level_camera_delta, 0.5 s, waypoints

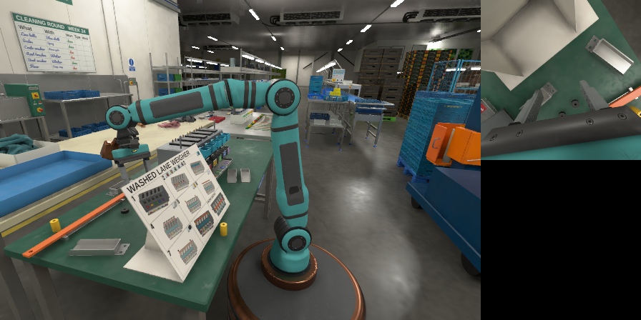R -359 359 753, 18 97 -15, -64 0 -77, 72. Base. Camera 531, 1 34 94, 100 -2 0

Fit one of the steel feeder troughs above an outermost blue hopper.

R423600341501420503500 B500500500
